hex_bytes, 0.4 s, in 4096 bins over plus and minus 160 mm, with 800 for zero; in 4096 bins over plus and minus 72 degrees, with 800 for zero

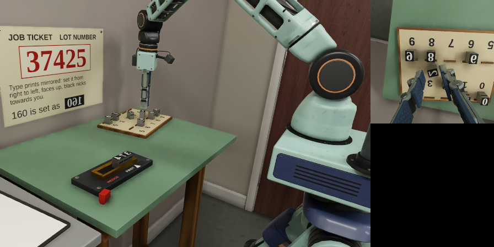R -116 305 1050, -1 100 1, -2 1 -100, 32. Base. Camera 377, 3 33 94, 99 -10 0

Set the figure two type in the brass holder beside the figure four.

7F28049087F3805815C58800800800
